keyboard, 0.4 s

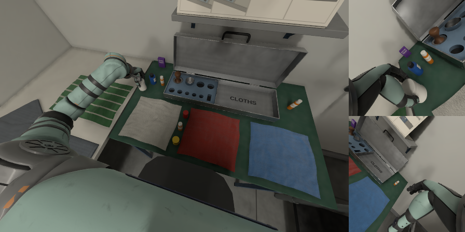R 508 219 23, 0 100 0, 29 0 96, 81, tips 13 -10 103, 18 89 104, 3 90 105. L -199 460 461, 0 100 0, -20 0 -98, 38, tips 13 -14 104, 18 -63 105, 3 -64 105. Base. Head 17 54. Camera 543, -3 88 47, 100 4 0

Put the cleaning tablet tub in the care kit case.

L> d57 r13 s18 e3 x15
